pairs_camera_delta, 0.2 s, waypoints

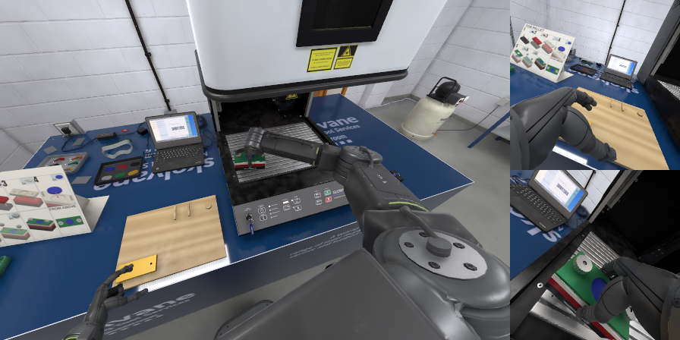R -25 -44 745, 0 68 73, -18 -72 67, 51, tips 16 8 105, 17 72 105, 3 72 105, -11 71 102, -24 75 92. L -334 308 476, 51 -7 86, 78 46 -43, 74, tips 12 4 104, 20 -83 105, 5 -83 105, -8 -34 55, -18 -32 50. Base. Head -26 47. Camera 722, 0 -68 -73

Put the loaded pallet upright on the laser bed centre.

R: position x=-2 y=-3 z=-6 rotation rx=-0.1 ry=+0.0 rz=+0.0 grip=-15 thumb thumb_x=+1 thumb_y=+45 thumb_z=-16 index index_x=+0 index_y=-27 index_z=-5 middle middle_x=+1 middle_y=-15 middle_z=-3 ring ring_x=+0 ring_y=-5 ring_z=+0 little little_x=+0 little_y=-1 little_z=+0 | L: position x=-2 y=+2 z=-1 rotation rx=+0.3 ry=+0.4 rz=-0.2 grip=+1 thumb thumb_x=+0 thumb_y=+1 thumb_z=+0 index index_x=+0 index_y=+0 index_z=+0 middle middle_x=+0 middle_y=+0 middle_z=+0 little little_x=+0 little_y=+0 little_z=+0 | base forward=-3 left=-32 turn_left=+0.8
